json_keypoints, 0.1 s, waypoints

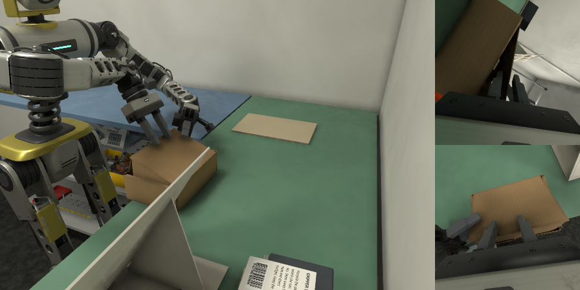R 408 38 135, 56 0 -83, 0 -100 0, 44. L 433 111 107, 43 -89 -15, 33 -1 95, 22. Base. Camera 920 -622 511, -41 80 -44, 89 46 0
{"right": {"points": [339.9, 38.6, 234.2, 407.5, 70.6, 135.0, 407.7, 6.4, 135.3]}, "left": {"points": [381.4, 217.6, 125.1, 439.6, 110.6, 126.5, 426.0, 110.9, 87.0]}, "base": [0.0, 0.0, 0.000]}

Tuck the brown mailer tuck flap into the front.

{"right": {"points": [339.5, 38.2, 233.4, 406.4, 70.6, 133.9, 406.6, 6.3, 133.9]}, "left": {"points": [381.0, 217.6, 125.3, 439.2, 110.7, 126.7, 425.7, 110.9, 87.4]}, "base": [-0.5, 0.0, 0.000]}
